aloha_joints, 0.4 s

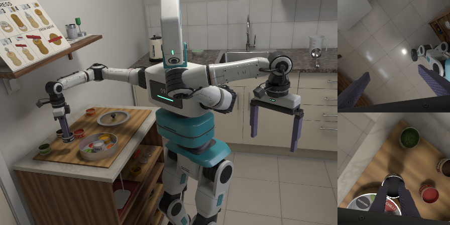R joints 97 72 -92 92 92 -94 52, 454 -443 105, 0 0 -100, -52 -86 0, 26. L joints 120 2 61 117 51 98 51, 138 507 288, 0 0 -100, 0 -100 0, 128. Torso joints 375. Base. Camera 909 885 811, -59 -68 -44, -72 69 -9
[2.094, 0.029, 1.066, 2.038, 0.882, 1.708, 0.888, 1.00, 1.686, 1.249, -1.611, 1.607, 1.608, -1.637, 0.902, 0.20, 0.375, 0.000, 0.000, 0.000]

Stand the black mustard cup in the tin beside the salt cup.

[2.097, 0.030, 1.064, 2.034, 0.880, 1.711, 0.888, 1.00, 1.752, 1.195, -1.652, 1.887, 1.661, -1.633, 1.236, 0.24, 0.374, 0.000, 0.000, 0.000]
